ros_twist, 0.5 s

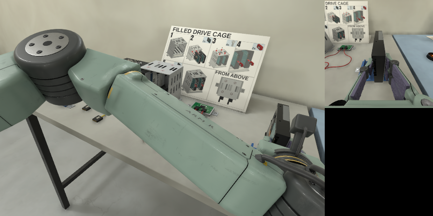R 628 -593 113, 91 -23 -35, -25 -97 0, 25. Base. Camera 282 -429 368, 83 21 -51, 27 -96 4

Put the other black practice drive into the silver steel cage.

twist: {linear: {x: 0.022, y: 0.210, z: 0.021}, angular: {x: 0.00, y: -0.01, z: 0.01}}
gripper: {position: 0.001}
cmd_vel: {linear: {x: 0.000, y: 0.000}, angular: {z: 0.000}}
